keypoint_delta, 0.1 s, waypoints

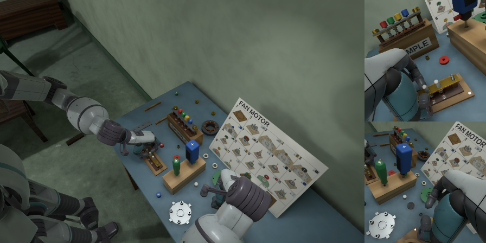R 101 798 298, -29 95 -10, 31 20 93, 8, tips 24 38 133, 26 78 136, 9 54 92. L -171 961 566, 9 99 -11, -79 1 -62, 4, tips 24 -40 133, 27 -73 136, 9 -56 79. Base. Camera 999, -1 79 62, 100 2 0

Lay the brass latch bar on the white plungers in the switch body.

R499500500499499497502501505t500499500i501499500m500500499 L501500499495501499502501505t500501500i500499500m500500500 B500500500
